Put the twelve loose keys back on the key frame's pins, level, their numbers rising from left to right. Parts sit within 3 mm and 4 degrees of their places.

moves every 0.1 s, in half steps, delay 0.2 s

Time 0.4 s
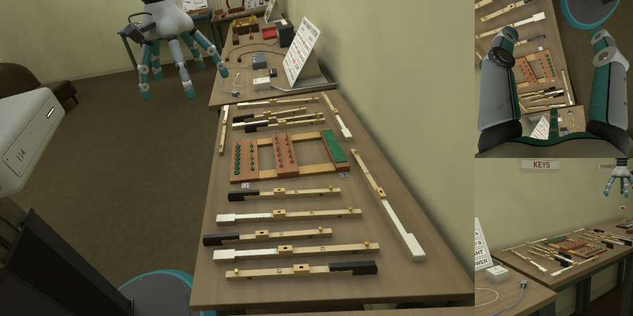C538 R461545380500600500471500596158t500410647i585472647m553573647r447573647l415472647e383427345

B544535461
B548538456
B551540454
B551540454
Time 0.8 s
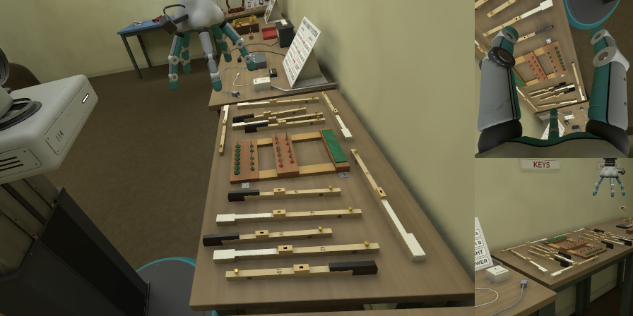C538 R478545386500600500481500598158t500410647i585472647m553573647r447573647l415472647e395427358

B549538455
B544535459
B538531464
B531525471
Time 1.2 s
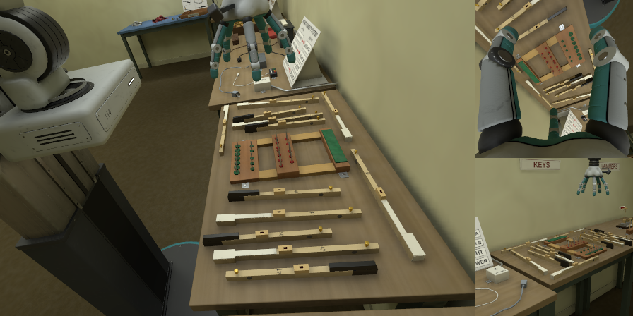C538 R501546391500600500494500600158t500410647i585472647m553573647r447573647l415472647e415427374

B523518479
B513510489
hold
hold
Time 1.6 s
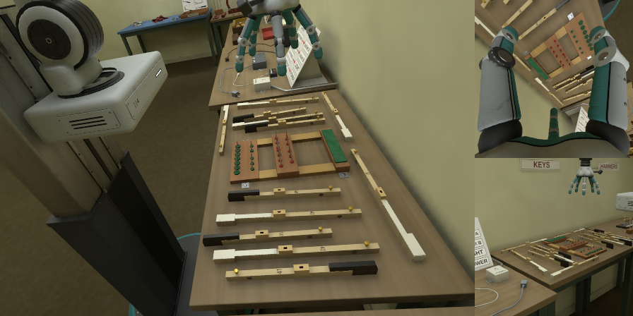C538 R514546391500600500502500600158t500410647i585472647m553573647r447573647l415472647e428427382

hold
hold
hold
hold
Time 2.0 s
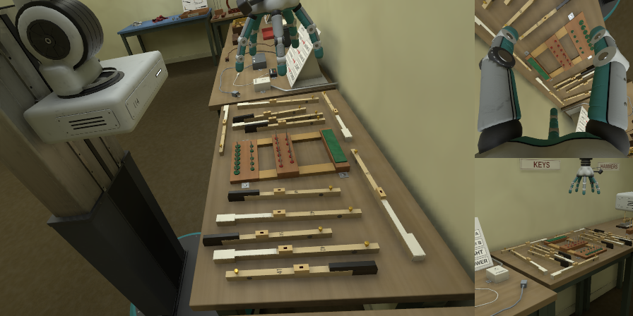C538 R513545391500600500502500600158t500410647i585472647m553573647r447573647l415472647e429427383

hold
hold
Ri501500499l499500499
Ri508498496l492498496
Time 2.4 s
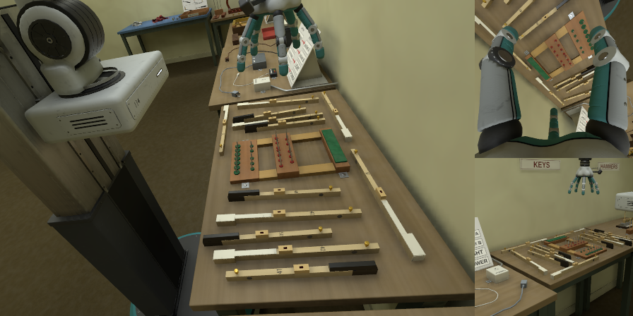C538 R514546391500600500502500600158t500410647i585472647m553573647r447573647l415472647e429427383

Ri516495491l484495491
Ri523492486l477492486
hold
Ri512496490l488496490
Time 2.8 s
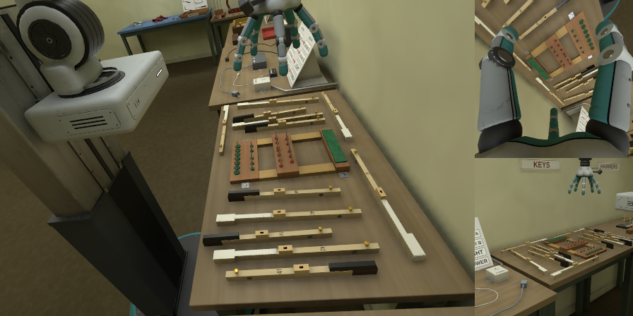C538 R514546391500600500502500600158t500410647i596469641m553573647r447573647l404469641e429427383

hold
hold
Ri502499498l498499498
R497500500500502500500t500503500i504499496m498498500r502498500l496499496
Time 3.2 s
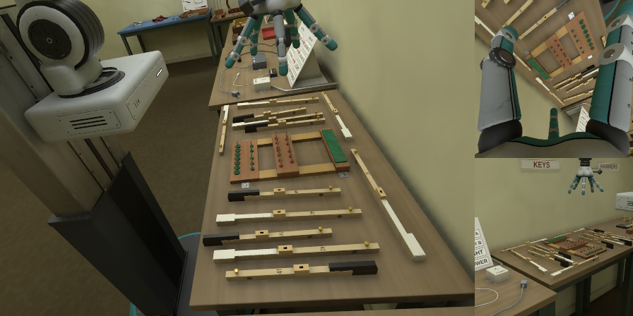C538 R514545391500600500502500600158t500410647i609464633m553573647r447573647l391464633e429427383

R498504503500506500500t500507500i504499496m496495500r504495500l496499496
R497510513500520500500t500509500m495493500r505493500
R498518529500540500500t500510500m494492500r506492500
R498526544500558500500t500509500m494491500r506491500
R498528554500570500500t500507500m494491500r506491500
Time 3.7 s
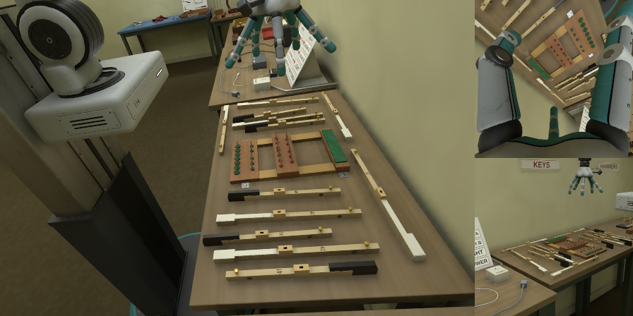C538 R514547393500600500509500600150t500417647i609465633m549568647r451568647l391465633e430427383

R497526559501578498500t500505500m494491500r506491500
R496528560501580498500t500505500m494491500r506491500
R496528560500580500500t500506500m493491500r507491500
R497528562500582500500t500507500m493491500r507491500
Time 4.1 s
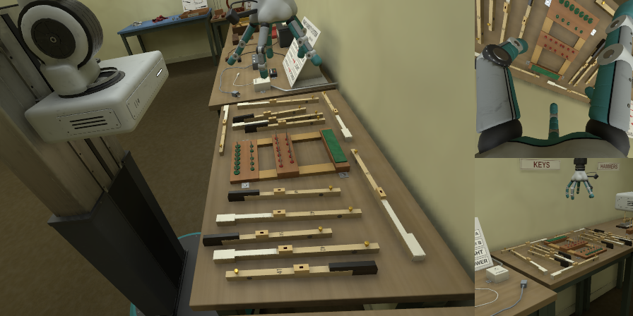C538 R514553404500600499556501583126t500427647i609465633m541557647r459557647l391465633e435429387

R498528560501582498500t500508500m493491500r507491500
R497526559501580498500t500508500m493491500r507491500
R496526560501580498500t500509500m493491500r507491500
R496528560501582498500t500508500m493491500r507491500
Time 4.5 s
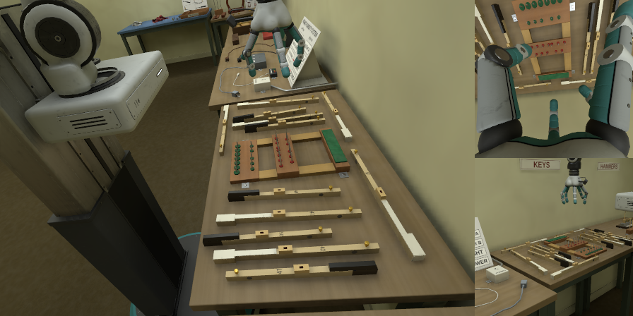C538 R514559418500600499593500536103t500436647i609465633m533546647r467546647l391465633e440431392

R497528562501582498500t500508500m493490500r507490500
R496526560502580501500t500509500m493490500r507490500
R496526560503580500500t500510500m493490500r507490500
R497528559501582498500t500511499m493491499r507491499
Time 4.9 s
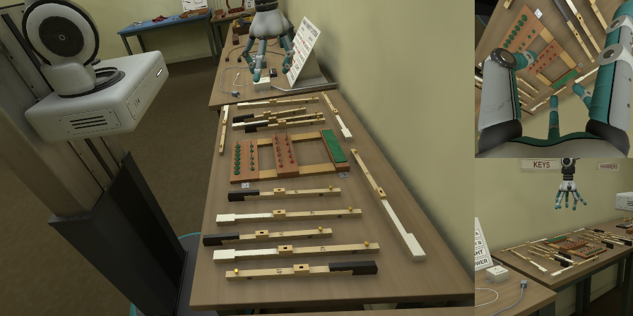C538 R514566432500600499597500477077t500446647i609465633m525535647r475535647l391465633e445435399

R498528560501582498500t500511499m493491499r507491499
R497526562500580500500t500511500m494491500r506491500
R496526560500580500500t500511500m497496500r503496500
R495528558501578498500t500511500m497496500r503496500
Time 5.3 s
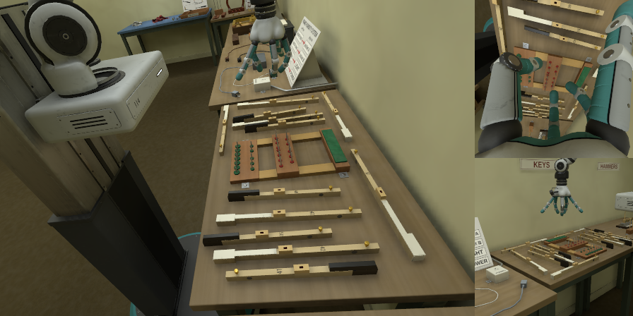C538 R513572445500600499566500425050t500459646i609465633m517524647r483524647l391465633e450439407

R499528550501568498500t500511500
R497526539501554498500t500503499m498497499r502497499
R496522528501538498500t500510495i502499498m493490495r507490495l498499498
R497512513501522498500t500502500i504499496m500499500r500499500l496499496
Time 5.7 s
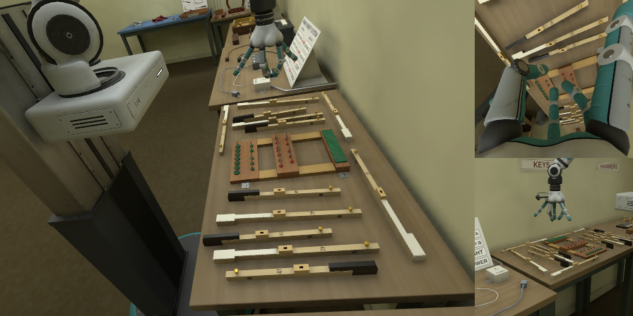C538 R513578458499600499516499401032t500473647i609465633m513518647r487518647l391465633e454445415

R498506503t500501502m502502501r498502501
Rt500500502
R498498499500500500500t500505498i503499497m498497498r502497498l497499497
Rt500501500i502499498m501501500r499501500l498499498
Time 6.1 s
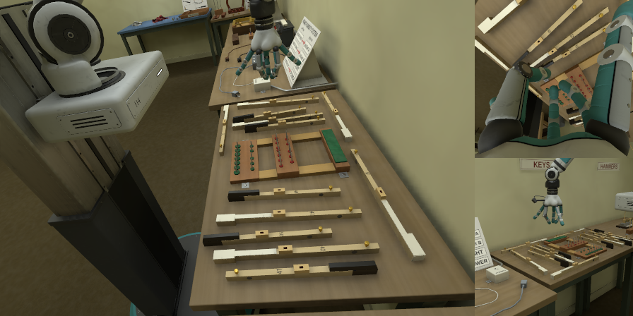C538 R513582462500600499497499400023t500478646i609465633m511515646r489515646l391465633e456448418

Rm501501501r499501501
hold
Ri504499496l496499496
R495496496
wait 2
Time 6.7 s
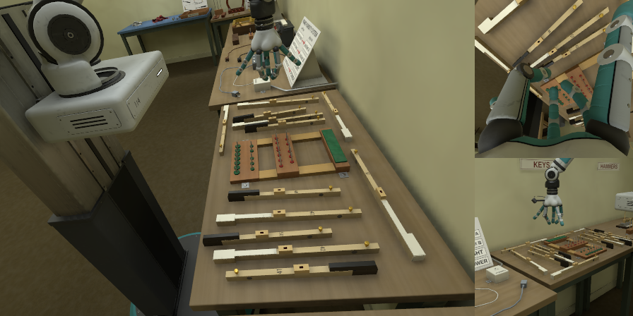C538 R513582462500600499497499400026t500479646i609465633m512517647r488517647l391465633e456448418

hold
R498500499
R498508499e502512501
R497522498e500526500
R497534498e500538500
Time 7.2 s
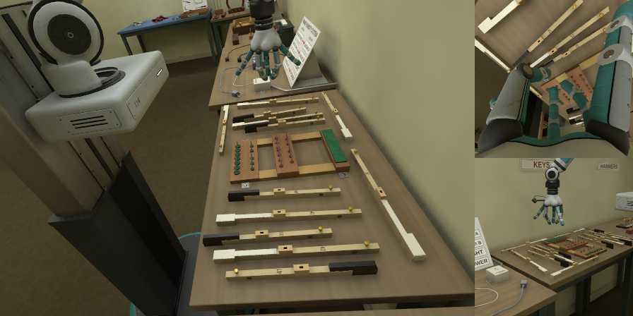C538 R513582462500600499497499400026t500479646i609465633m512517647r488517647l391465633e456448418

R498544499e503544502
R500550497e506548505
R498546496e503546502
R497540498e500542500
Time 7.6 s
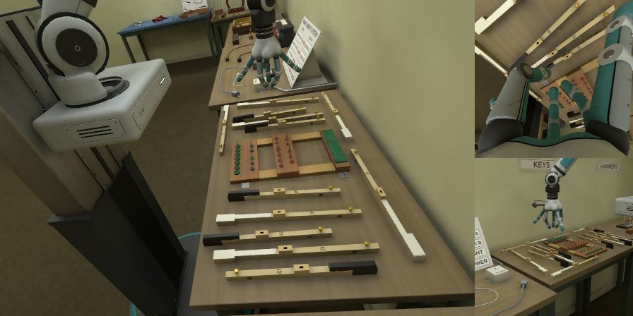C538 R513590462500600499497499400026t500479646i609465633m512517647r488517647l391465633e456455418

R497536498e500542500
R497538498e500542500
R498540499e502544501
R498540499e502542501
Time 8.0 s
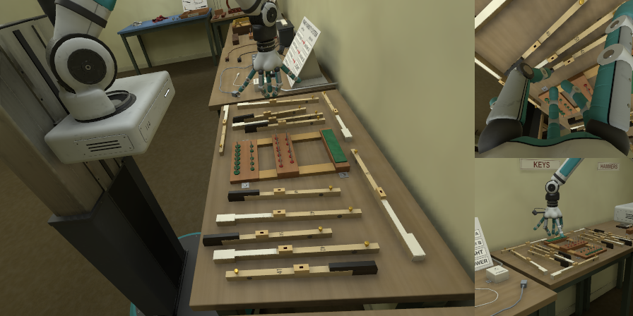C538 R513599462500600499497499400026t500479646i609465633m512517647r488517647l391465633e456464418

R498538499e500540500
R497538498e500542500
R497540498e500544500
R498540499e500544500
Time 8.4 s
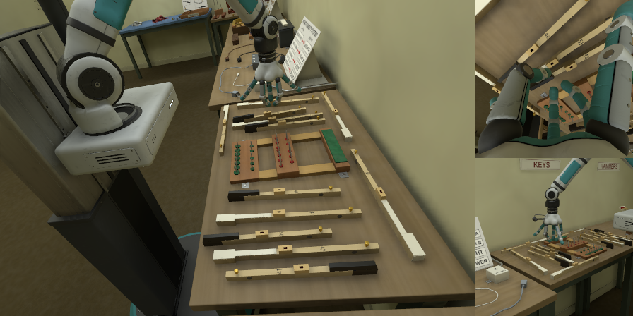C538 R513608462500600499497499400026t500479646i609465633m512517647r488517647l391465633e456473418

R498536499e500542500
R498528499e497538498
R498516499e497526498
hold
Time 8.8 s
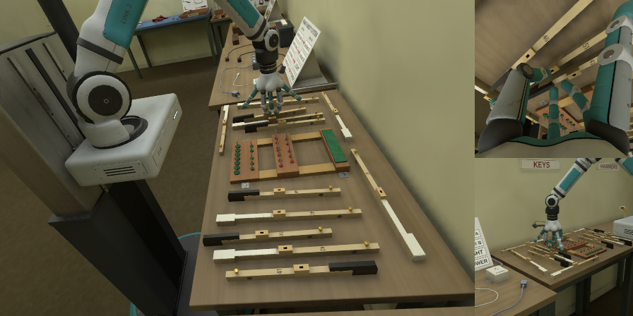C538 R513617462500600499497499400026t500479646i609465633m512517647r488517647l391465633e456482418

hold
hold
hold
hold
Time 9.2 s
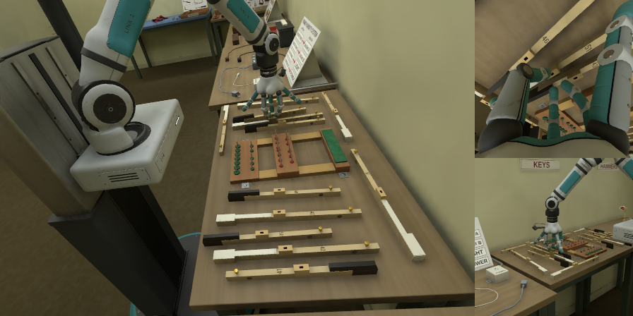C538 R513619462500600499497499400026t500479646i609465633m512517647r488517647l391465633e456485417

R501510498
R504520501t500501500m499498500r501498500
R504526501t500504500m497496500r503496500
R500526500
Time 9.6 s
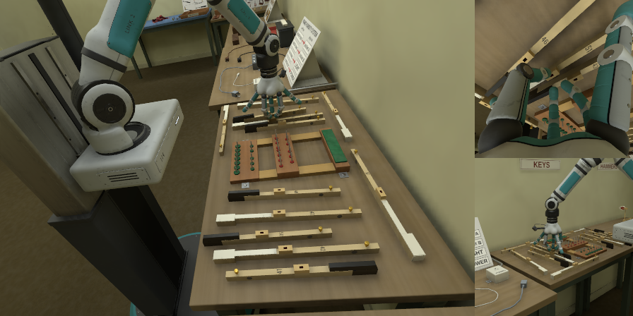C538 R513621462500600499497499400026t500479646i609465633m512517647r488517647l391465633e456486418

R498520499t500505501m496496500r504496500
R497514498t500504501m496495500r504495500
Rt500505500
R497502498t500506499m496495499r504495499
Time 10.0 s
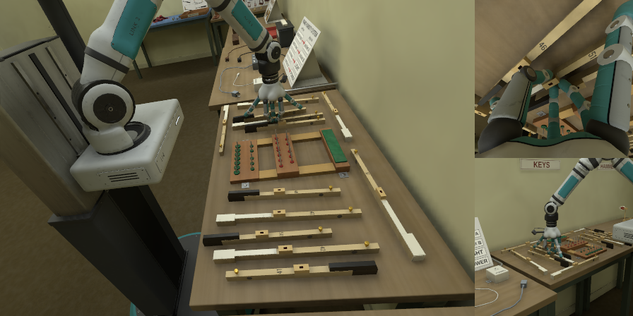C538 R514626463500600499497499400016t500484647i609465633m509513647r491513647l391465633e459489420

R498500499t500507496m496495496r504495496
R498496499t500519488i501499499m490486489r510486489l499499499
R498488499t500529477i498500501m485478480r515478480l502500501
R497474498t500531475i496501504m483476478r516476478l504501504
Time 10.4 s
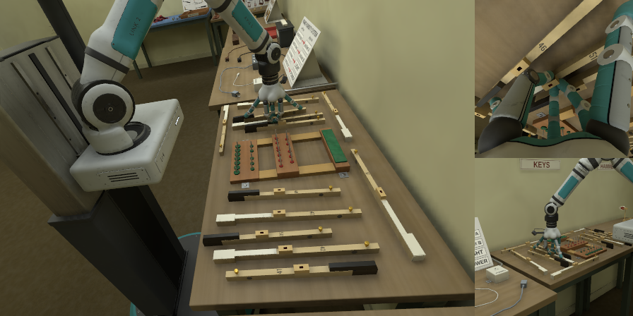C538 R514627463500600499497499400010t500486647i609465633m507510647r493510647l391465633e459489420

R497454498i495502504r516476479l505502504
R498438499i496502503m484476479l504501503
R501438498i495502503l505502503
R500452497i495502503l505502503
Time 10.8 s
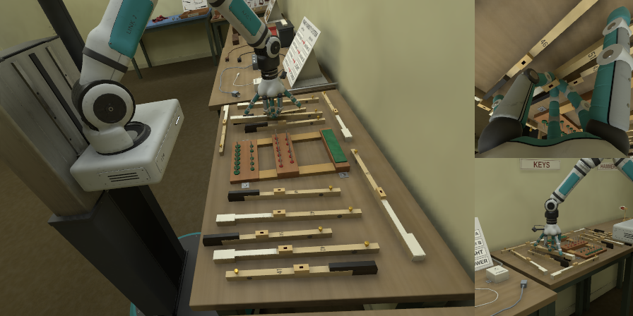C538 R514620463500600499497499400007t500488646i603466637m506510646r494510646l397466637e457487418

R498474499i494502504l504501503
Ri494502504l506502503
Rl504501502
Rm485475479r515476480l501500501
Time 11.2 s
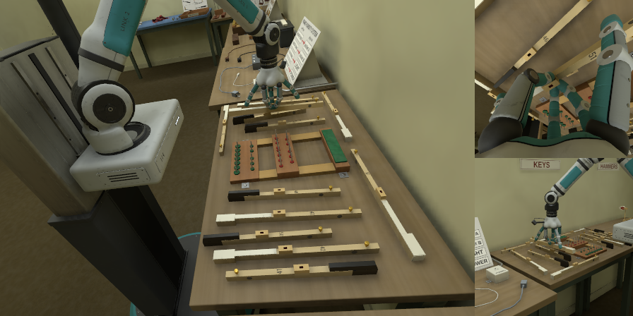C538 R514612462500600499497499400007t500488646i597469641m506510646r494510646l401468641e453482415

R498496496i499500500l503501501
R497488490l502501501
R498478480i499500500m485475478l500500499
R497466452501500498500i498501501l502501501
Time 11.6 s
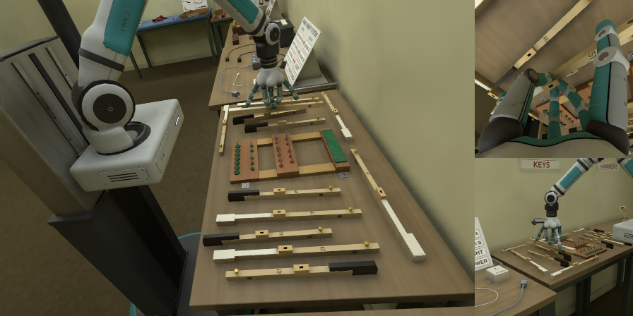C538 R514612462500600499497499400007t500488646i593470644m506510646r494510646l406470644e453482415

R495460422500500497500
R494470398499500494500i497501501l504501502
R494488385499500494500
R494496378499500494500
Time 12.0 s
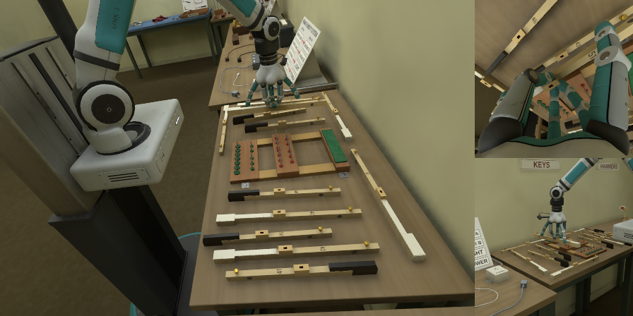C538 R513605450501600500497500400007t500488646i592471644m506509646r495510646l408470644e449477409

R493498377499500494500
R491498379498502493500
R493498380498502493500
R495496381
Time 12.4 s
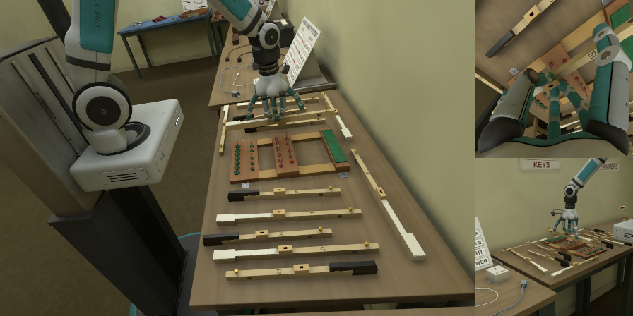C538 R513605424506600500497500400007t500488646i589471645m506509646r495510646l410471645e443471397

R494498385500500497500
R494498401t500529477r514475480
R495498419
R497504446
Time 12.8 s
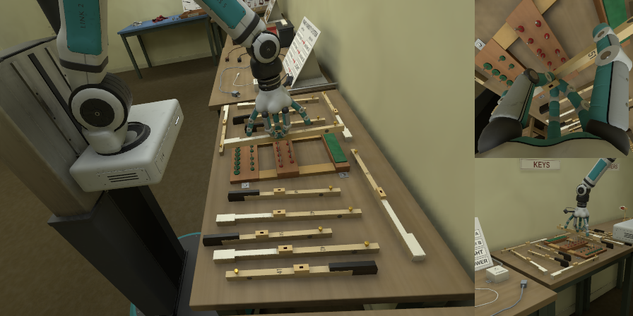C538 R511605400508600500496501400007t500488646i589471645m506509646r495510646l410471645e439468388

R496510469
R498514486
R498516496
R498512499498502499500
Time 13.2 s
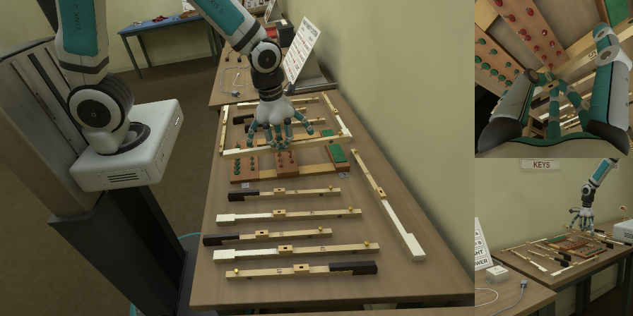C538 R511606390508600500496500400007t500488646i589471645m506509646r494509646l410471645e438467384

R498506499
hold
hold
hold
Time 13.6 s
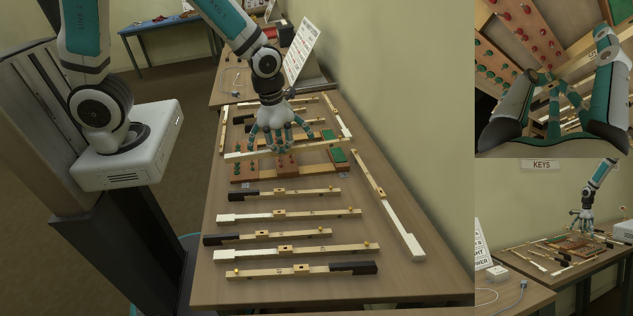C538 R511609390509600499496499400007t500488646i589471645m506509646r494509646l410471645e441468384

R498502499502500494500
R498506499501500488500
R496506499501500488500m486474478r513475479
R494506498502500491500
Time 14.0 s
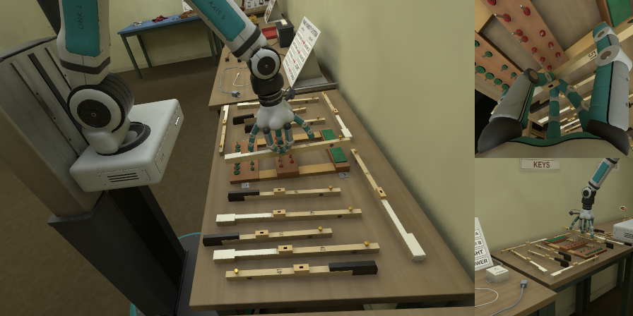C538 R511610390511599500496500400007t500488646i589471645m506509646r494509646l410471645e440468384

R496508499499500494500
R497512498
R498516499500500497500
R497518498
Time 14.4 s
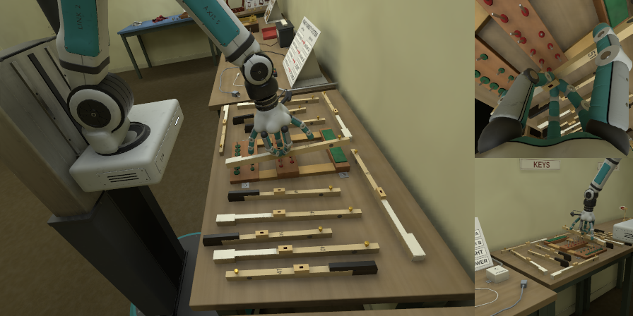C538 R511612390517599499496500400007t500488646i589471645m506509646r494509646l410471645e440468384

R498516499
R498512499
R498508499
R498504499
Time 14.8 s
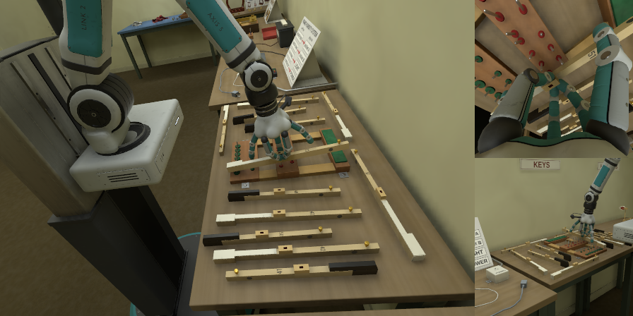C538 R511616390517598499496500400007t500488646i589471645m506509646r494509646l410471645e443469384

hold
hold
Rt500523484m489480485r510481486
Rt500508495m496493495r503493496
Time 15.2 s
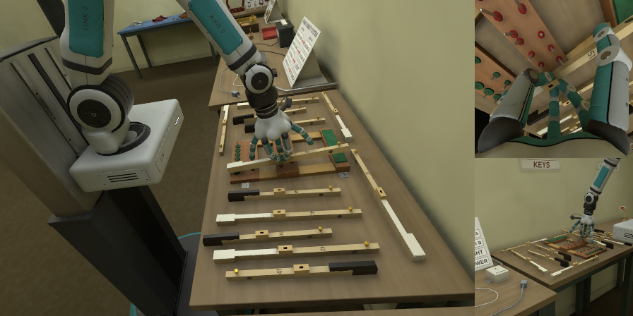C538 R511617390517598499496500400007t500488646i589471645m506509646r494509646l410471645e444470384

R498496499t500499500m500501500r500501500
hold
R498496499t500500499m500500499r500500499
R497492498t500500499m500500499r500500499
R497482498t500498499m501501499r498501499
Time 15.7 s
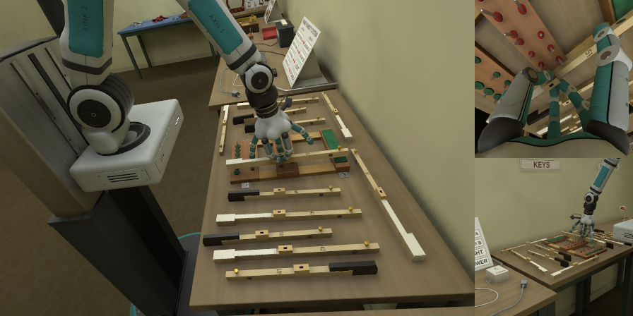C538 R511616390518598499496500400012t500485647i589471645m508511647r494511647l410471645e444470384

R495474496t500494500i508497496m504505500r495506500l492498496
R493472487500500503500t500493500i515495491l487496492
R489476469501500506500t500496501i516495490r496504501l484495490
R482484440501500506500i514495490m502502500l487496491
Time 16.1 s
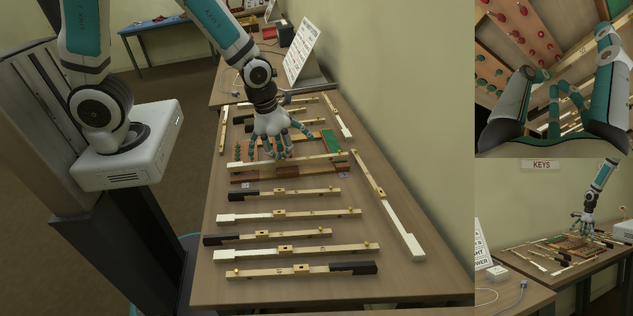C538 R511612389518598500496500400019t500481646i593470643m510514646r491514646l406470643e441468384

R471494411501500506500i509497493l490497492
R465498393501500508500i506498495m501501500l494498495
R462498386500500510500
R462500383498500509500i502499498l497499497
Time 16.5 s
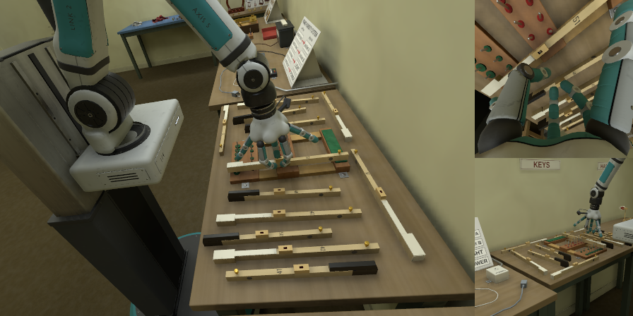C538 R506610375513599500496501400026t500479647i610464632m512516646r488517647l391465633e437467380

R464500385498500509500
R464502387498500509500i501500499
R466506394498500509500
R471520414498500509500
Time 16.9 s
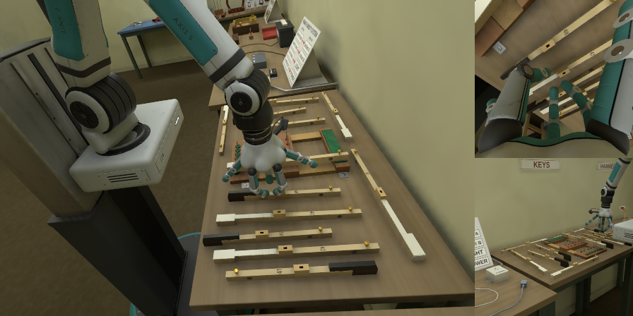C538 R498610350507600501496501400026t500479647i612463630m512517646r488517647l388464630e436467372

R478534434499500507500
R487540462498500506500
R492534481
R497522495
